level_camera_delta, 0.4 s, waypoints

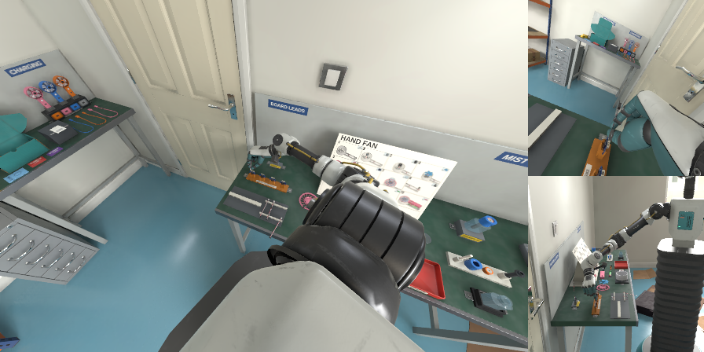R -62 645 559, -38 92 -11, -85 -30 44, 0, tips 16 40 124, 16 54 125, 7 43 69, -10 41 61, -21 40 55. Base. Head -48 52. Camera 1540, 0 79 61, 100 0 0

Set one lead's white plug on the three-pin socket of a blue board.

R501504499508501496500t501504499i500496499m500500500r500500500l500500500
